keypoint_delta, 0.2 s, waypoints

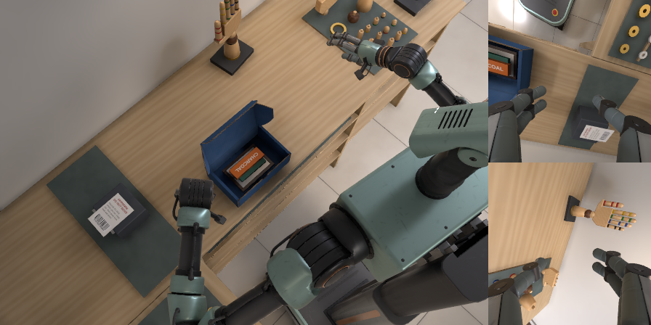R 279 1159 830, -64 53 56, -59 -80 10, 69, tips 0 -44 146, 12 42 147, -12 42 147. L -141 1208 331, -12 99 7, -54 0 -84, 70, tips 0 44 146, 12 -43 147, -12 -43 147. Base. Camera 1402, -1 93 37, 100 1 0

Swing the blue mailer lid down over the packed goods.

R499500499504503501498496500t500500500i500500500m500500500 L498500498499501497504500504t500500500i500499500m500499500 B502584574
